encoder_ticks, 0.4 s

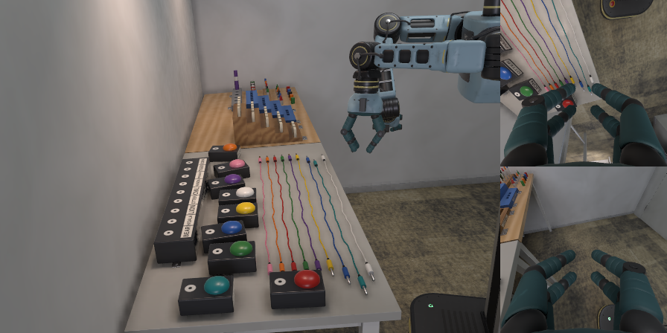R joints 98 3 -140 106 94 -98 -82, 335 -222 149, 0 -85 -53, -100 0 0, 21, tips 19 -19 131, 19 19 131, -19 19 131, -19 -19 131. L joints -20 99 22 118 90 -90 26, 398 407 294, 3 16 -99, -100 10 -2, 21, tips 19 19 131, 19 -19 131, -19 -19 131, -19 19 131. Torso joints 842. Base. Camera 352 1518 705, 28 -88 -38, -96 -27 -8
3167,2087,460,3256,3117,933,1113,21,19,-19,131,19,19,131,-19,19,131,-19,-19,131,1821,3180,2296,3390,3071,1021,2342,21,19,19,131,19,-19,131,-19,-19,131,-19,19,131,842,0,0,2048

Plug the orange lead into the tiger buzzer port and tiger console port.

3168,2088,460,3257,3117,933,1113,21,19,-19,130,19,19,131,-19,19,131,-19,-19,131,1742,3105,2291,3389,2905,1028,1723,22,19,19,131,19,-19,131,-19,-19,131,-19,20,131,842,0,0,2048
